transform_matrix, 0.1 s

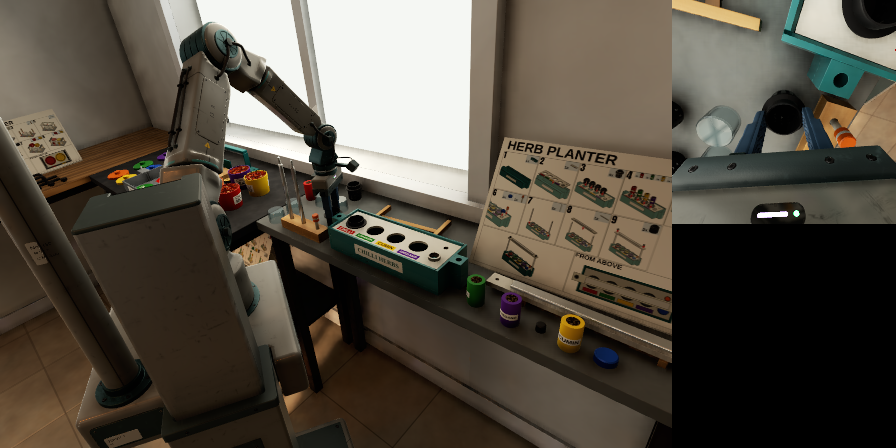R 434 -327 57, 0 0 -100, -79 61 0, 43. Base. Camera -617 -125 624, 85 -17 -50, -27 -95 -14
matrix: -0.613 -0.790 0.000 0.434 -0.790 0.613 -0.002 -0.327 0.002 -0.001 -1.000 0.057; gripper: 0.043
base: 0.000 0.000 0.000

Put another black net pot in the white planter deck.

matrix: -0.614 -0.789 0.001 0.434 -0.789 0.614 -0.003 -0.327 0.002 -0.003 -1.000 0.069; gripper: 0.034
